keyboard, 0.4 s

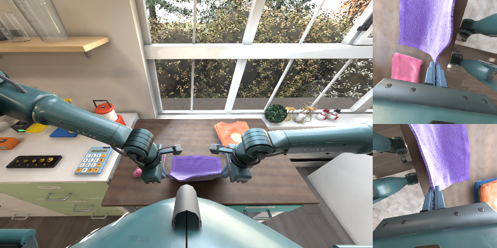R 145 457 213, -16 98 7, 2 -7 100, 3. L -89 458 211, 14 99 7, 1 7 -100, 3. Base. Head 0 43. Camera 1379, 0 68 73, 100 0 0

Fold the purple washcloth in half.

R> f30 s37 k4 q1 L> f29 s38 k4 x2
